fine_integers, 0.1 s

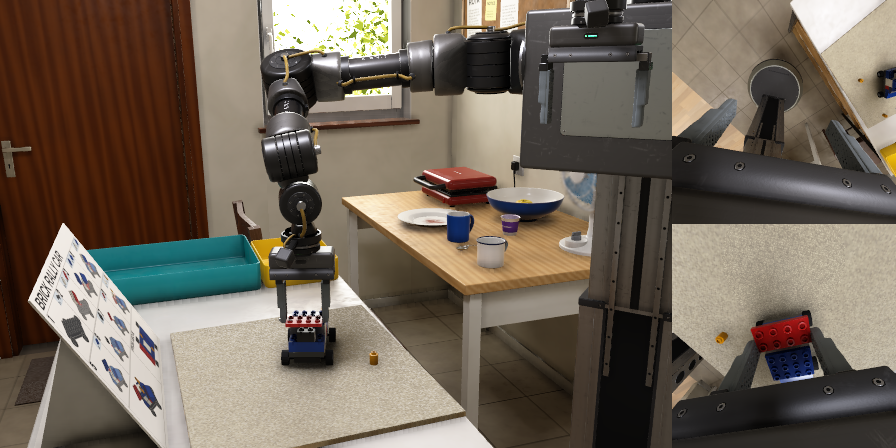R 412 -455 111, 0 0 -100, 53 -84 0, 63. L 316 -15 465, 0 0 -100, 0 -100 0, 110. Base. Camera 1257 219 560, -79 -56 -25, -57 82 -3
41154,-45522,11080,30161,8744,9,6280,31635,-1470,46460,-31414,-14,4,11000,0,0,0

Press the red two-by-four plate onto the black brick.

40993,-45685,10357,30203,8612,9,5302,31620,-1522,46465,-31414,-14,1,11000,-5,-1,4
